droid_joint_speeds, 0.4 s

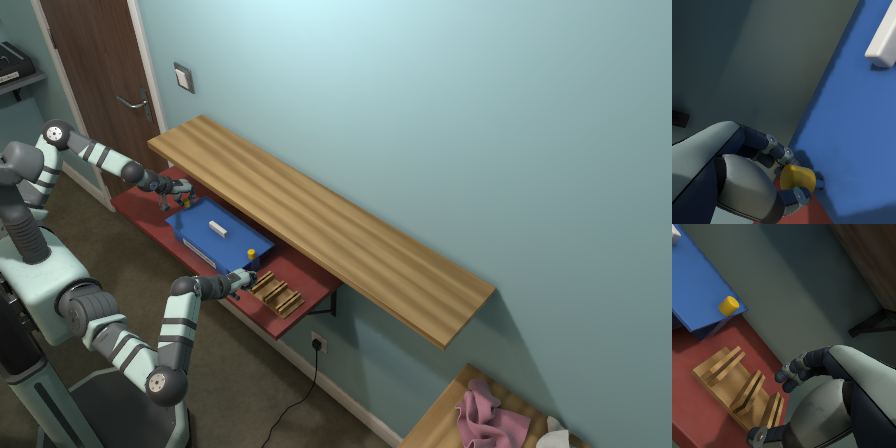R joints 154 93 52 137 68 19 -51, 438 -332 916, 29 2 -96, 96 5 29, 46, tips 12 10 105, 20 69 105, 5 68 105, -8 34 55. L joints 137 16 47 109 54 10 -12, 550 124 903, 13 20 -97, -99 11 -11, 15, tips 12 -25 104, 20 -52 106, 4 -52 105, -8 -36 47. Torso joints 599. Base. Camera -100 -1203 2116, 53 50 -69, 70 -72 1

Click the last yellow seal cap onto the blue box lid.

[0.00, 0.00, 0.00, 0.00, 0.00, 0.00, 0.00, 0.43, 0.000, 0.000, 0.000, 0.000, 0.000, 0.000, 0.000, 0.000, 0.000, 0.000, 0.000, 0.000, -0.02, 0.00, -0.01, 0.01, -0.01, 0.04, 0.01, 1.00, 0.000, 0.000, 0.000, 0.000, 0.000, 0.000, 0.000, 0.000, 0.000, 0.000, 0.000, 0.000, 0.000, 0.000, 0.000, 0.000]
